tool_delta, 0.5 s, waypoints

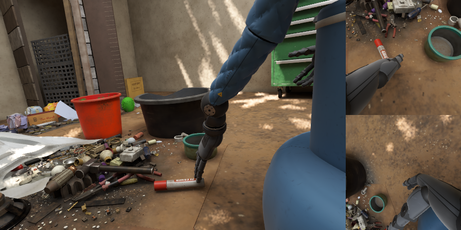R 455 54 763, -91 41 4, 40 88 27, 96, tips 17 -13 122, 29 106 123, 6 107 125, -18 107 121. L 132 309 600, 61 74 29, 79 -60 -12, 26, tips 58 -103 74, 33 -140 101, 6 -152 103, -22 -145 97. Camera 398, -2 24 97, 99 10 0

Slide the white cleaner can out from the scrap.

R500500500500500500500t500500500i500500500m500500500r500500500 L503513510498510488501t500500500i501497496m500499499r501505505
